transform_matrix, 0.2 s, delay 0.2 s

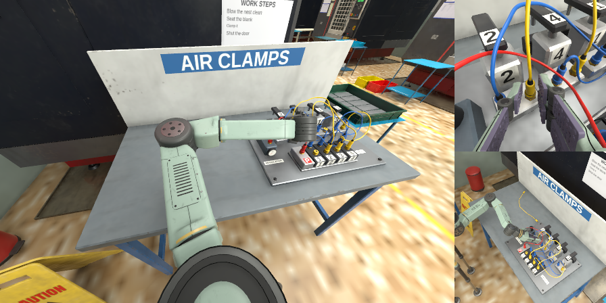R 768 -321 85, 75 -28 -60, -35 -93 -1, 23. Base. Head -4 44. Camera 238 -6 491, 72 -5 -69, -7 -100 0
matrix: 0.556 -0.355 0.752 0.768 -0.217 -0.935 -0.281 -0.321 0.802 -0.007 -0.597 0.085; gripper: 0.023
base: 0.000 0.000 0.000
head: -0.069 0.766

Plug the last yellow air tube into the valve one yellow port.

matrix: 0.555 -0.355 0.752 0.758 -0.215 -0.935 -0.282 -0.318 0.803 -0.005 -0.595 0.095
